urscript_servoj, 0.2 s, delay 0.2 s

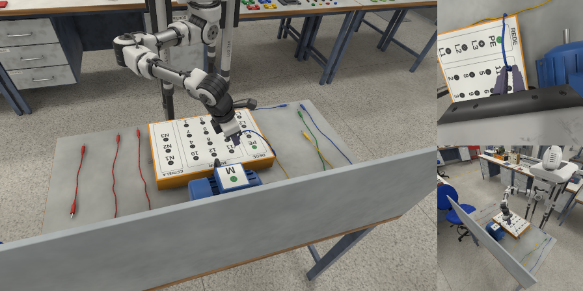R joints 62 95 -84 99 113 -81 -54, 747 -25 142, 1 37 -93, 100 2 2, 11. Torso joints 600. Base. Camera 1271 -270 746, -63 23 -74, 29 96 5
servoj([1.0791, 1.6559, -1.4681, 1.7304, 1.9653, -1.4201, -0.9422])
rq_move(230)
set_torso([0.600])
set_base([0.000, 0.000, 0.0000])

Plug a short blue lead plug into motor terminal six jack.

servoj([1.4470, 1.5321, -1.4467, 1.9522, 2.0120, -1.3045, -0.8768])
rq_move(255)
set_torso([0.599])
